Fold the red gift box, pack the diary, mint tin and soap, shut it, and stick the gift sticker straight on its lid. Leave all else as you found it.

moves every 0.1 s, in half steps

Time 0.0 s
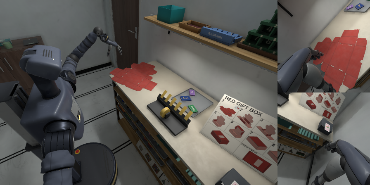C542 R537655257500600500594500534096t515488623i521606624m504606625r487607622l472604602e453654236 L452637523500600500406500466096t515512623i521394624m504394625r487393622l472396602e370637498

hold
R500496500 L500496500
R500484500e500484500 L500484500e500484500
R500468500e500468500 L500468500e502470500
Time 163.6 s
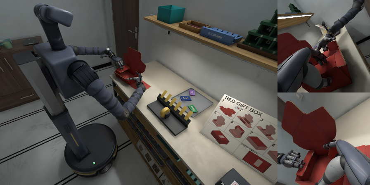C542 R492683510424512563564506576096t513470614i525605625m514606625r490541566l481534560e480676388 L459683539536588470433547557044t515485624i524425625m507426625r490459565l478460559e355642546

hold
hold
R493524497493500509500l501501500
hold
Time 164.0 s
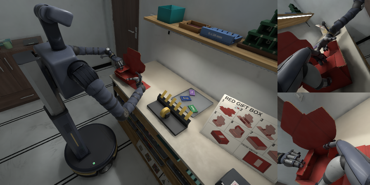C542 R492683509423511563564506577096t513470614i525605625m514606625r490541566l481535560e479676388 L459683539536588470433547557044t515485624i524425625m507426625r490459565l478460559e355642546

Rr500500506
R494524499r500502508l501500500
Rr499502508l501500500
Rr499503508
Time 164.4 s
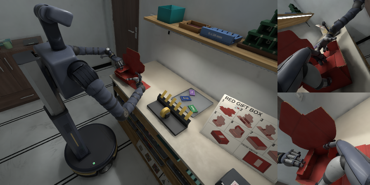C542 R492683509423511563564506577096t513470614i525605625m514605625r490543573l481535561e479676388 L459683539536588470433547557044t515485624i524425625m507426625r490459565l478460559e355642546

Rr499503508
Rr499504508l500499500
Rr500502506
Rr500498504 Lt500498500
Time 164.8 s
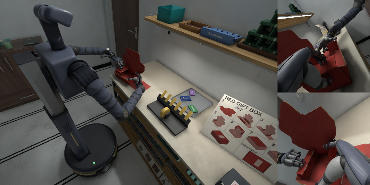C542 R491683509424511564564506576096t513470614i525605625m514606625r489546584l481534561e479676388 L459683539536588470433547557044t515485624i524425625m507426625r490459565l478460559e355642546

hold
Rr501495501
Rr501495501
Rr501495501
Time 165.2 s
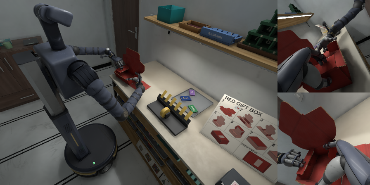C542 R491683509424511564564506576096t513470614i525605625m514606625r490541586l481534561e479676388 L459683538536588470433547557044t514485624i524425625m507426625r490459565l478460559e355642546

Rr501498503
Rr500501505
Rr499504507
Rr499503507
